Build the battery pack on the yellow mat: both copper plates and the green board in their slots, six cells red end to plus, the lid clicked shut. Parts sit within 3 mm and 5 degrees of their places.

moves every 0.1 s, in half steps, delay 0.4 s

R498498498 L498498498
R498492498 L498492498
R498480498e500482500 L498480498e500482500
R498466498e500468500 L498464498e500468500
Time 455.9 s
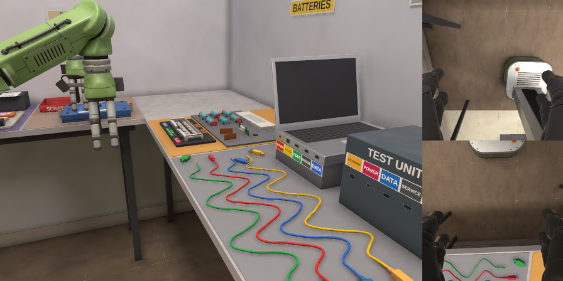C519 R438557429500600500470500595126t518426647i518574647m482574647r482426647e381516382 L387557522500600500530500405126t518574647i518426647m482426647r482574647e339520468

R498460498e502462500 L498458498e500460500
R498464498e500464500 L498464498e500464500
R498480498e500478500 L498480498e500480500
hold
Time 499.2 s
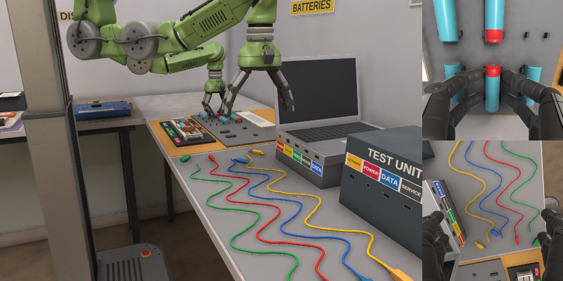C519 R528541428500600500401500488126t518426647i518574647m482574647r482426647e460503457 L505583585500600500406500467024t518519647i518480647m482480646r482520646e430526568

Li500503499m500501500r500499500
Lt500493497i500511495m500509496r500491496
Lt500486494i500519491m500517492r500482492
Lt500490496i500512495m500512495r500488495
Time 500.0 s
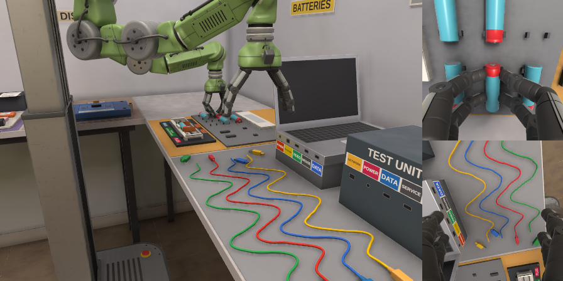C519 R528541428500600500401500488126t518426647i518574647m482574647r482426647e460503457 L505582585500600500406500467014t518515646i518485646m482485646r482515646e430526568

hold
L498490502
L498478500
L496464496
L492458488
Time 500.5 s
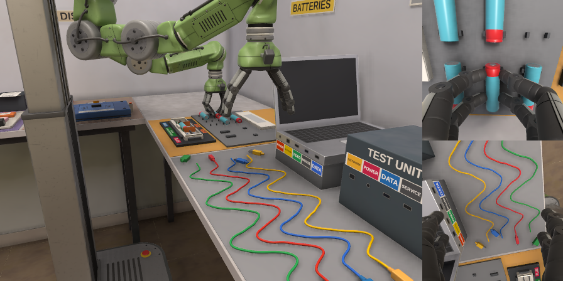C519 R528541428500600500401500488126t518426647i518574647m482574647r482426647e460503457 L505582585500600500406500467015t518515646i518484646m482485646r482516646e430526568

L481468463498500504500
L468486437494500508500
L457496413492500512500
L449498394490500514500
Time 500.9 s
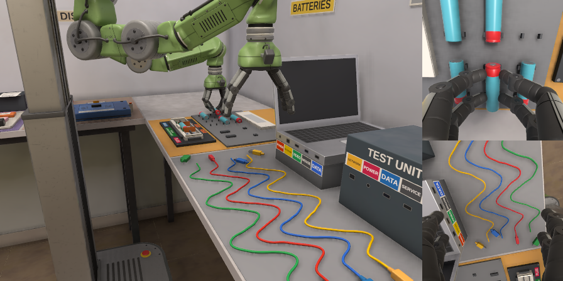C519 R528541428500600500401500488126t518426647i518574647m482574647r482426647e460503457 L505576584500600500406500467015t518515646i518485646m482485646r482516646e429523568

L445500388490500514500
L445502388490500516500
Re502498500 L447500392488500516500e482492483
L451500398488500514500
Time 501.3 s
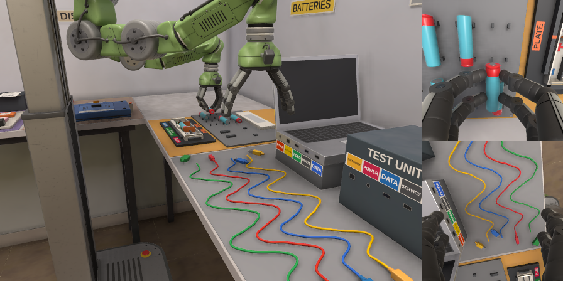C519 R528541428500600500401500488126t518426647i518574647m482574647r482426647e460503457 L496574566493600495406492467015t518515646i518485646m482485646r482516646e424520564

L464502425492500510500
L475502453494500506500
L487500478
hold
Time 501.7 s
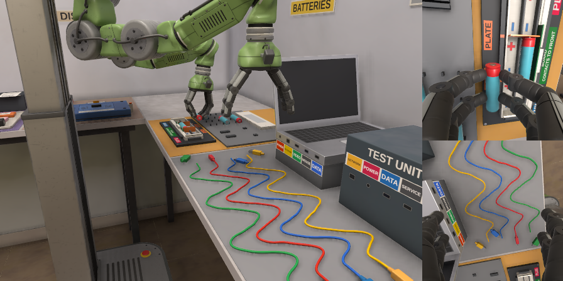C519 R528541428500600500401500488126t518426647i518574647m482574647r482426647e460503457 L485574542483598488407480468015t518515646i518485646m482485646r482516646e419518560

L496500500498500502500
hold
hold
L498500502498504498500
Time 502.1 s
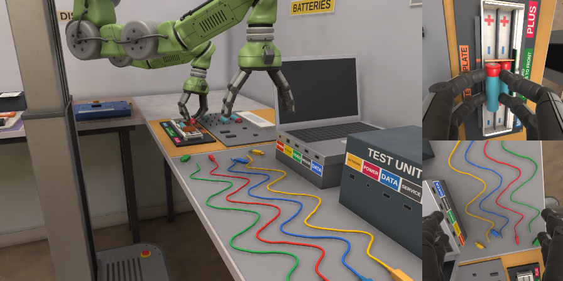C519 R528541428500600500401500488126t518426647i518574647m482574647r482426647e460503457 L481575536481597486408477469015t518515646i518485646m482485646r482516646e418518559

L498502502498506498500
L498504502498504500500t500492497r500489496
L498506502
hold
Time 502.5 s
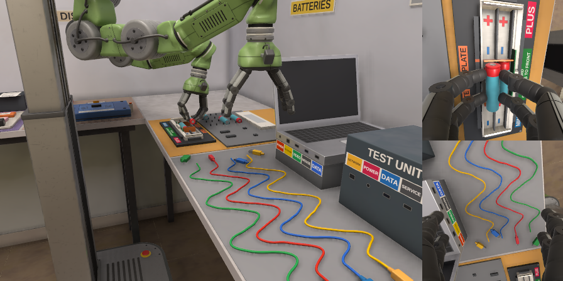C519 R528541428500600500401500488126t518426647i518574647m482574647r482426647e460503457 L481575536480597485408476470015t518515646i518485646m482485646r482516646e418518559

L498502504502500500500
L498504502506500500500
L498506500510500502500
L498508500510500502500
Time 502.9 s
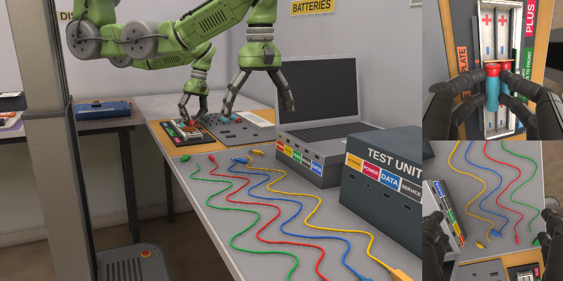C519 R528541428500600500401500488126t518426647i518574647m482574647r482426647e460503457 L481576536480597485407476472014t518515646i518485646m482485646r482515646e418518559

L498510500506500502500
L498508500504500502500
L498504500t500494498i500508497m500508497r500492497
Lt500498499i500503499m500503499r500497499
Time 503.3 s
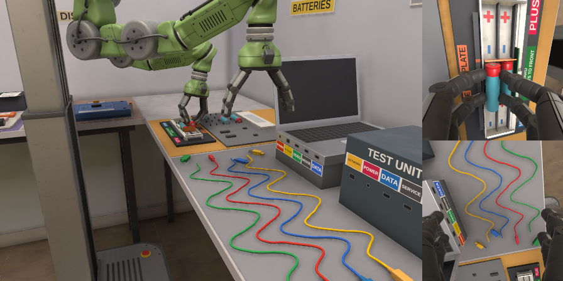C519 R528541428500600500401500488126t518426647i518574647m482574647r482426647e460503457 L481578536478597490407476471014t518515646i518485646m482485646r482515646e420518559

Lt500501500i500499500m500499500r500501500
Lt500501500i500499500m500499500
Lt500502500i500498500m500498500r500502500
Lt500502500i500498500m500498500r500502500
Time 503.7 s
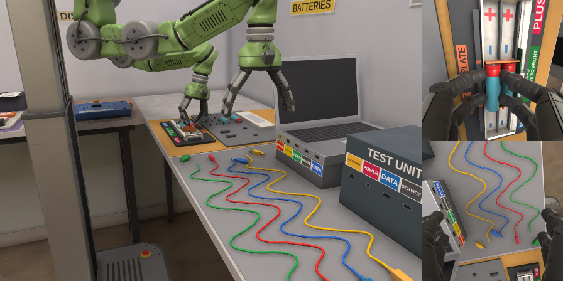C519 R528541428500600500401500488126t518426647i518574647m482574647r482426647e460503457 L481579536477597492408476470016t518515646i518484647m482485646r482516646e420519558

Lt500503500i500497500m500497500
Lm500497500r500502500
Lt500502500r500502500
hold
hold
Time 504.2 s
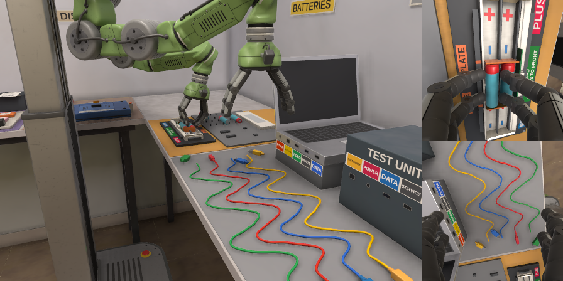C519 R528541428500600500401500488126t518426647i518574647m482574647r482426647e460503457 L481579536477597492408476470020t518518646i518482647m482483647r482518646e420519558

hold
L498492502
L498486502
L502478504
L510476508500500498500
L531482523502500494500
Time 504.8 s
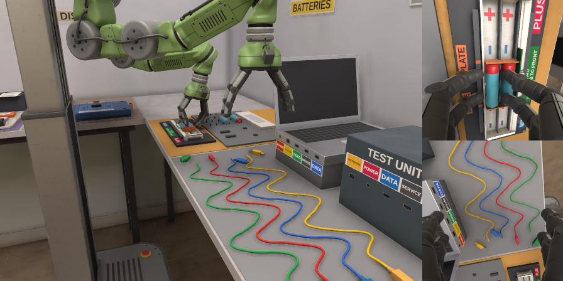C519 R528541428500600500401500488126t518426647i518574647m482574647r482426647e460503457 L481579536477597492408476470024t518520646i518480647m482480647r482520646e420518558

L555490540502498490500
L578496556504498488500
L594498565506498486500
Re500498500 L600498569506498484500e566512510
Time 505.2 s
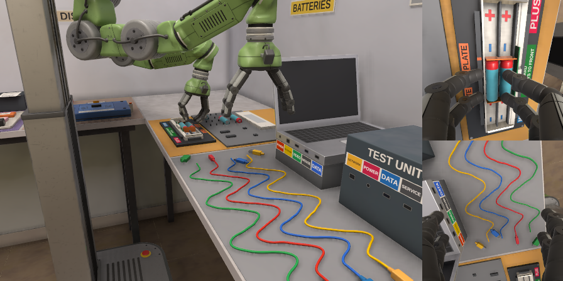C519 R528541428500600500401500488126t518426647i518574647m482574647r482426647e460503457 L483575537478597492407477470024t518520646i518480647m482480647r482520646e422516558

L598500569507500482500
L594502567507500482500
L586508563504498484500
L567510548504498486500
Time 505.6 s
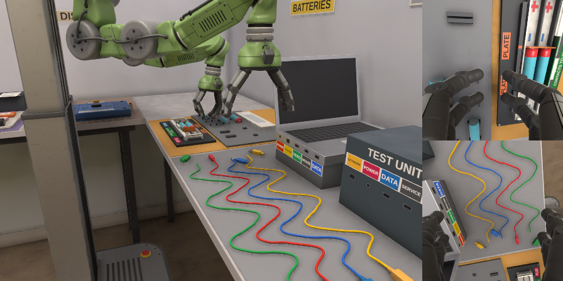C519 R528541428500600500401500488126t518426647i518574647m482574647r482426647e460503457 L502574549486599495406486468024t518520646i518480647m482480647r482520646e435517560

L541510531
L518506515502500494500
hold
hold
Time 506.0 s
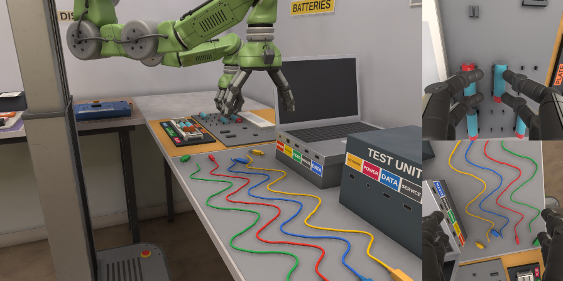C519 R528541428500600500401500488126t518426647i518574647m482574647r482426647e460503457 L522576563497600498406496467025t518520646i518480647m482480647r482520646e448517563

hold
L498506500
L500514500
L498518500
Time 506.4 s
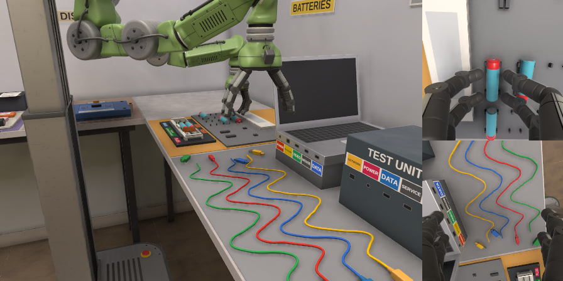C519 R528541428500600500401500488126t518426647i518574647m482574647r482426647e460503457 L526577566500600500406499467025t518520646i518480647m482480647r482520646e449518564

L498520500
L498516502
L496510502500500498500
L496506502
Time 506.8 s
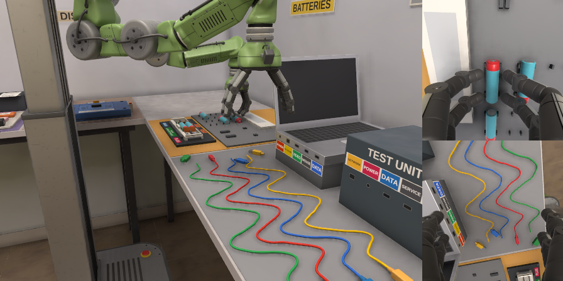C519 R528541428500600500401500488126t518426647i518574647m482574647r482426647e460503457 L526579565500600500406500467025t518520646i518480647m482480647r482520646e449518564

hold
L498498500
Lt500497500i500503500m500503500r500498500
Lt500495500i500505500m500505500r500496500
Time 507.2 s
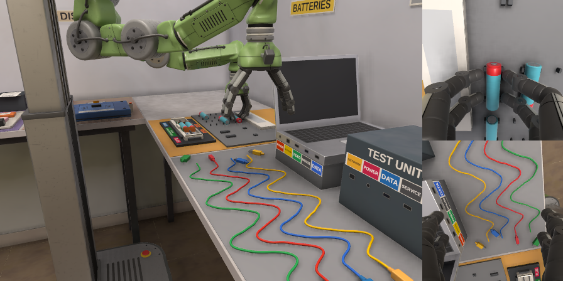C519 R528541428500600500401500488126t518426647i518574647m482574647r482426647e460503457 L526582565500600500406500467025t518520646i518480647m482480647r482520646e449520564

Li500505500
Lt500495500i500505500m500505500r500496500
L498500502t501500500i500501500m500505500r500496500
Lt500497499i500505498m500504499r500497499
Lt500494497i500510496m500509496r500492497
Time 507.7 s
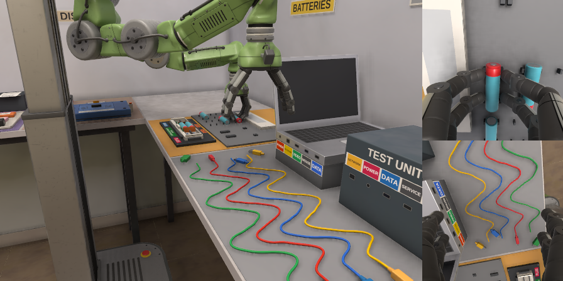C519 R528541428500600500401500488126t518426647i518574647m482574647r482426647e460503457 L526582565500600500406500467018t518517647i518483647m482483647r482517646e449520564

Lm500508496
hold
Li500508497
hold
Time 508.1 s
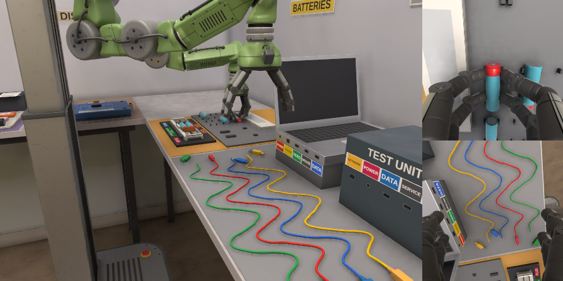C519 R528541428500600500401500488126t518426647i518574647m482574647r482426647e460503457 L526582565500600500406500467015t518516646i518485646m482485647r482516646e449520564

L498498500
L498488500
L496476500
L494464498
L488458492
L471470471498502504500
L452486449496502506500t500494498r500491497
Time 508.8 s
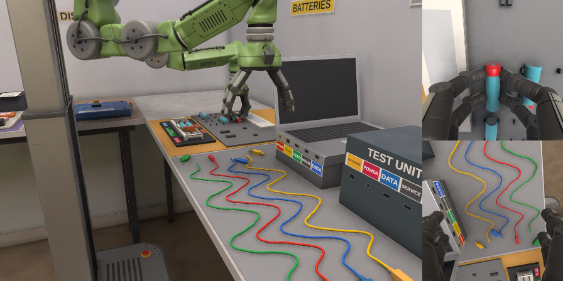C519 R528541428500600500401500488126t518426647i518574647m482574647r482426647e460503457 L527581565500600500406500467015t518515646i518485646m482485646r482516646e449519564

L432494428496500506500
L420498416496500508500e447510476
L417500409494500510500e449508478
L417500409494500510500e451506481
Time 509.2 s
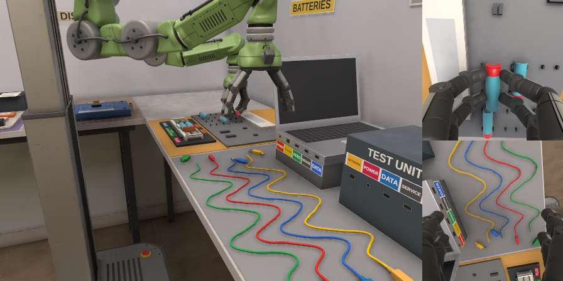C519 R528541428500600500401500488126t518426647i518574647m482574647r482426647e460503457 L522574561499600499405499467015t518515646i518485646m482485646r482516646e444518562

L417500409494500510500
L417502409492500510500
L419502412492500510500
L424502418494502508500
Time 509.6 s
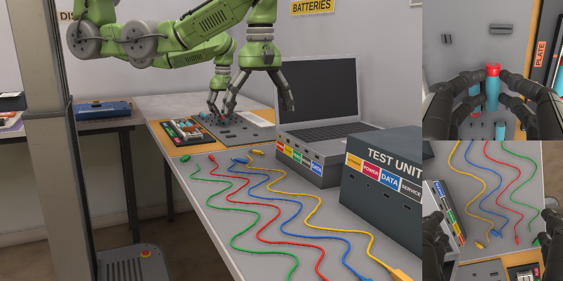C519 R528541428500600500401500488126t518426647i518574647m482574647r482426647e460502457 L505574542494600496406493467015t518515646i518485646m482485646r482516646e432519557

L444502438494500506500
L463502461496500506500
L481500481
hold
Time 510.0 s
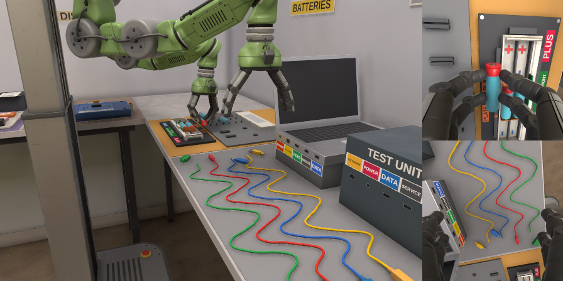C519 R528541428500600500401500488126t518426647i518574647m482574647r482426647e460503457 L488574523488599492406486468015t518515646i518485646m482485646r482516646e422519555

hold
hold
L498502502498502500500
L498506500496502500500
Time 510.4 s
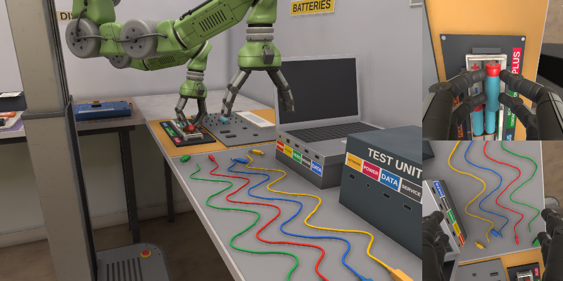C519 R528541428500600500401500488126t518426647i518574647m482574647r482426647e460503457 L481575515485598490407483469015t518515646i518485646m482485646r482516646e420518554

L498508500
L500506502
L498506504
L496506506
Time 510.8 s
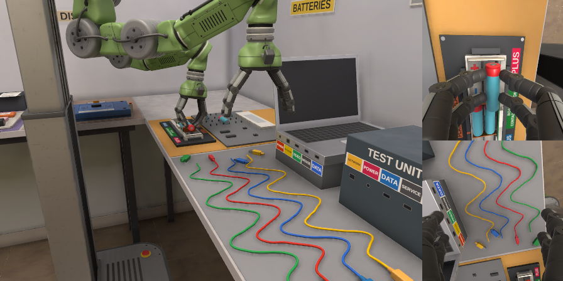C519 R528541428500600500401500488126t518426647i518574647m482574647r482426647e460503457 L481575516485598489406482470015t518515646i518485646m482485646r482516646e420519554

L496508504506500500500
L498510500512500502500
L498510498
L498508500t500496499i500506498m500506498r500494498
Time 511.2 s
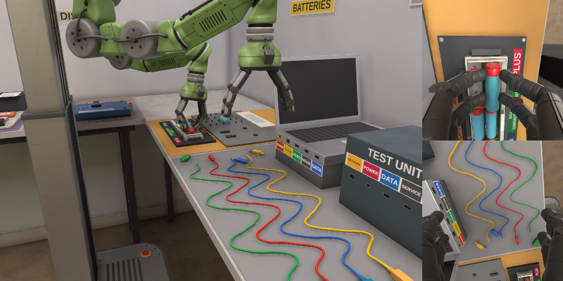C519 R528541428500600500401500488126t518426647i518574647m482574647r482426647e460503457 L481577516485598488406482470015t518515646i518485646m482485646r482516646e420519554

Lt500499499i500502499m500502499r500498499
L498500502t500501500i500499500m500499500r500501500
Lt500501500i500499500m500499500r500501500
Lt500502500i500498500m500498500r500502500
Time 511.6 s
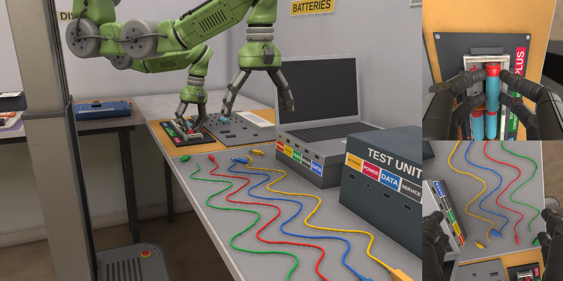C519 R528541428500600500401500488126t518426647i518574647m482574647r482426647e460503457 L481579516484598494407483469015t518515646i518485646m482485646r482516646e422520553

Lt500502500i500498500m500498500r500503500
Lt500503500i500497500m500496500
Li500497500
hold
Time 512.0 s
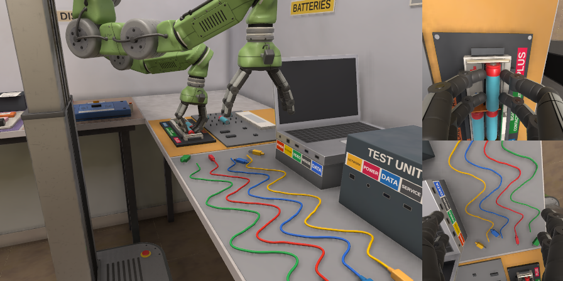C519 R528541428500600500401500488126t518426647i518574647m482574647r482426647e460503457 L481580516484598493407483469018t518517646i518483646m482484646r482517646e422520553

hold
hold
L498492502
L498486502
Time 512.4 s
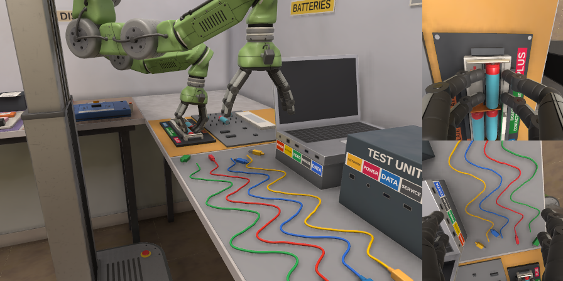C519 R528541428500600500401500488126t518426647i518574647m482574647r482426647e460503457 L481580516484598493407483469024t518520646i518480646m482480646r482520646e422520553

L500478504
L506474512
L521482535502500496500
L538490559502500494500
Re500498500 L556496584504498492500e522512513
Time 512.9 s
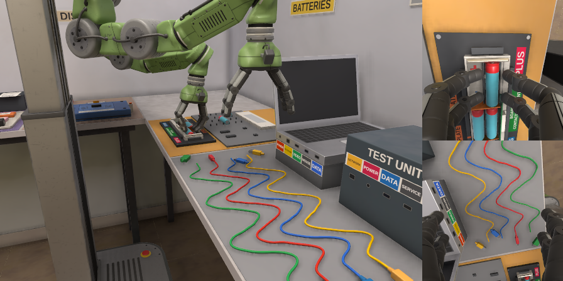C519 R528541428500600500401500488126t518426647i518574647m482574647r482426647e460503457 L481578516484598493407483469025t518520646i518480647m482480646r482520646e422518553

L565498598504498490500
L569500604504500488500
L569498604506500488500
L567502602506498488500
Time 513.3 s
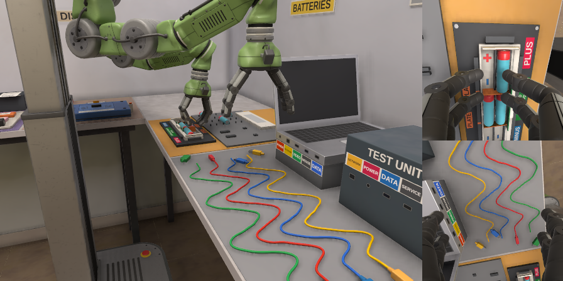C519 R528541428500600500401500488126t518426647i518574647m482574647r482426647e460502457 L488574525487599494406486469025t518520646i518480647m482480646r482520646e425518555

L561508594506498488500
L546510571504500490500
L529510545
L511506522502500496500
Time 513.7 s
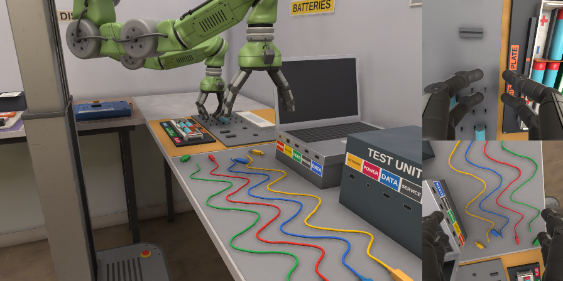C519 R528541428500600500401500488126t518426647i518574647m482574647r482426647e460502457 L504575547494600497406493467025t518520646i518480647m482480646r482520646e432520559

hold
hold
hold
L498506500502500498500
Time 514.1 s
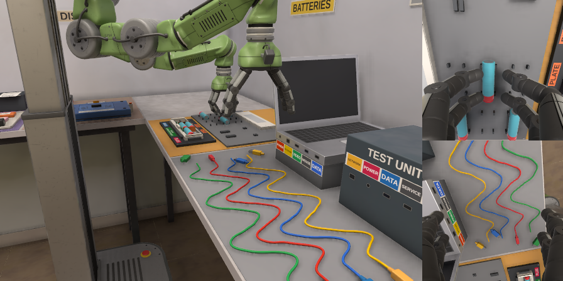C519 R528541428500600500401500488126t518426647i518574647m482574647r482426647e460502457 L513577561499600499406498467025t518520646i518480647m482480646r482520646e437521562

L500514500
L498518500
L498520502
L498516502
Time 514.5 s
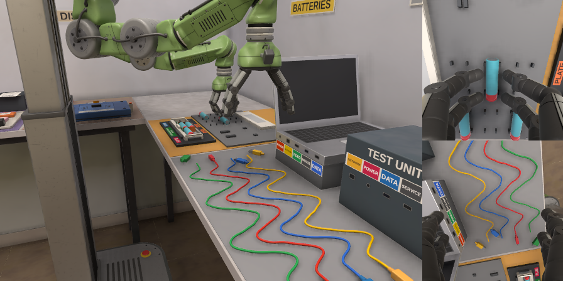C519 R528541428500600500401500488126t518426647i518574647m482574647r482426647e460502457 L513577561500600500406500467025t518520646i518480647m482480646r482520646e436521562

L498512500
L498504500
hold
Lt500498500i500503500m500502500r500498500
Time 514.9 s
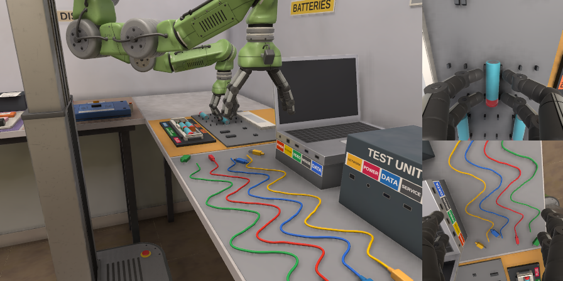C519 R528541428500600500401500488126t518426647i518574647m482574647r482426647e460502457 L514581561500600501406500467025t518520646i518480647m482480646r482520646e436523562

Lt500495500i500505500m500505500r500495500
hold
Lt500495500i500505500m500505500r500495500
Lt501500500i500501500m500505500r500495500
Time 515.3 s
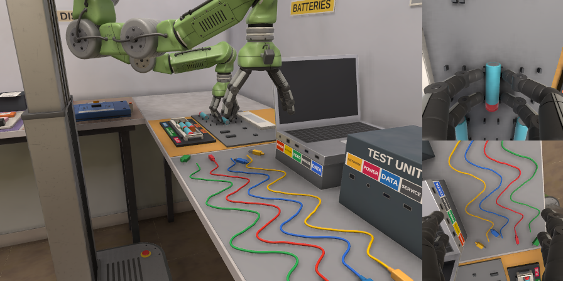C519 R528541428500600500401500488126t518426647i518574647m482574647r482426647e460502457 L514583561500600501406500467024t518520646i518480646m482480646r482520646e436523562

Lt500495498i500508497m500508497r500492497
Lt500494497i500509496r500492496
hold
Li500508497m500507497
Lm500508497r500492497
hold
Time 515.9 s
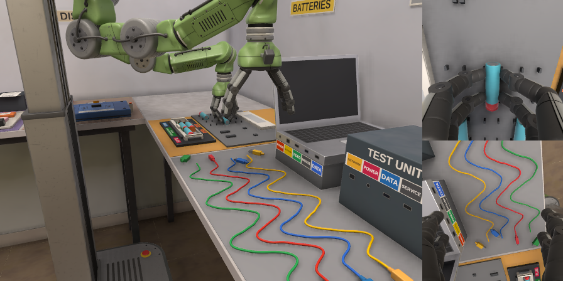C519 R528541428500600500401500488126t518426647i518574647m482574647r482426647e460502457 L514582561500600501406500467016t519516646i518484647m482484647r482515647e436523562

hold
L498490500
L496478500t500493497i500510496m500510496r500490496
L496464500500504500500
L494458496498512500500
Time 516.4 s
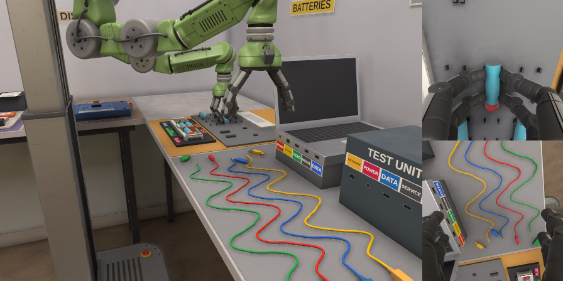C519 R528541428500600500401500488126t518426647i518574647m482574647r482426647e460502457 L514582561500600501406500467015t518515646i518484646m482485646r482515646e436523562

L488470486498534502500e500498498
L481486473496560504500e496506494
L473494463494582506500e494508492
Re502498500 L469496457494596506500e492510490
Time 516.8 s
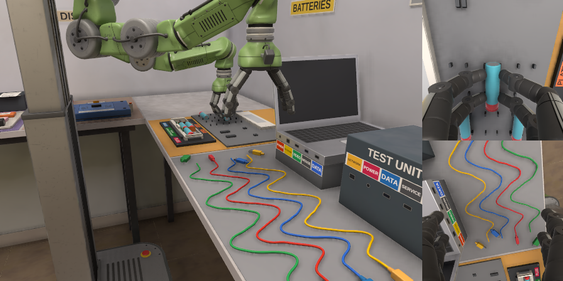C519 R528541428500600500401500488126t518426647i518574647m482574647r482426647e460502457 L513576560500600500404500471015t518515646i518485646m482485646r482515646e436521562

L467500455492602504500
L469500455490604504500
L467500455488604504500
L469498455488604502500
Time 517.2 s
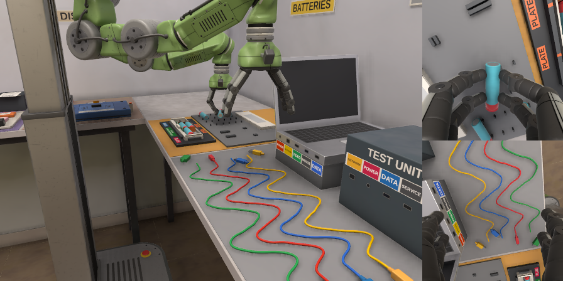C519 R528541428500600500401500488126t518426647i518574647m482574647r482426647e460503457 L508574553496600498404497528015t518515646i518485646m482485646r482515646e434523560

L469498455486604502500
L467500453484604502500
L467500453482602499500t500493498i500511496m500511496r500489496
L467500455482602499500e492500492
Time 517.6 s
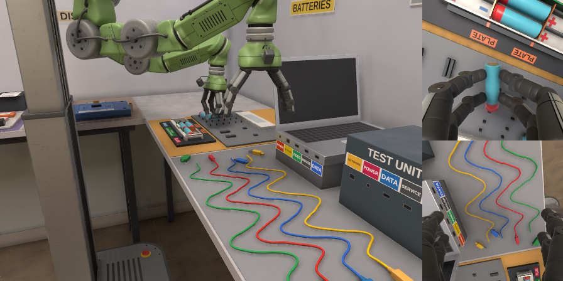C519 R528541428500600500401500488126t518426647i518574647m482574647r482426647e460502457 L501574543491599495452501588015t518515646i518485646m482485646r482515646e432525558

L469498455480602497500e492494492
L469500455478602497500e492494492
L469500455478598495500
L471502461478590495500
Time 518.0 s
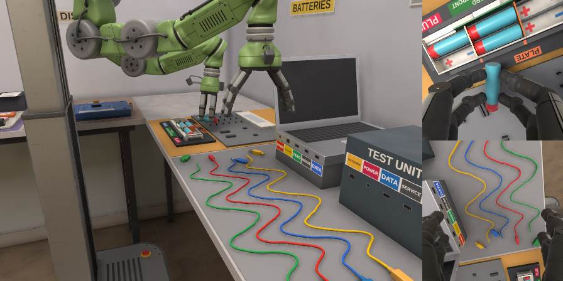C519 R528541428500600500401500488126t518426647i518574647m482574647r482426647e460502457 L495574532486599491527512595014t518515646i518485646m482485646r482515646e430526556

L479502471482568497500
L487500482488544498500
L492500492494520498500
hold
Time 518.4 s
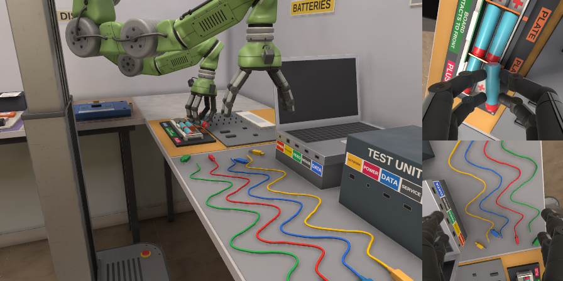C519 R528541428500600500401500488126t518426647i518574647m482574647r482426647e460502457 L488575522481597488584523550014t518515646i518485646m482485646r482515646e428526554

L498498502500500500500
hold
hold
L498502500
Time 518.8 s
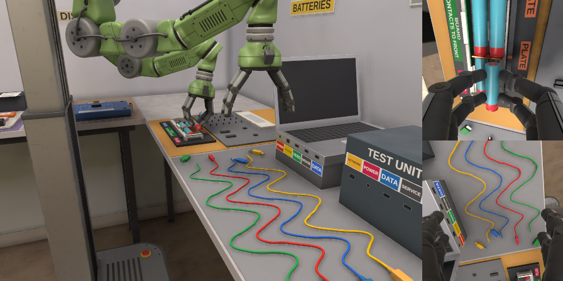C519 R528541428500600500401500488126t518426647i518574647m482574647r482426647e460502457 L487575520479597487592524530014t518515646i518485646m482485646r482515646e428527553

L498504500
L498506502
L498506502
L496506504
L496506506502502500500
L496508504506502502500
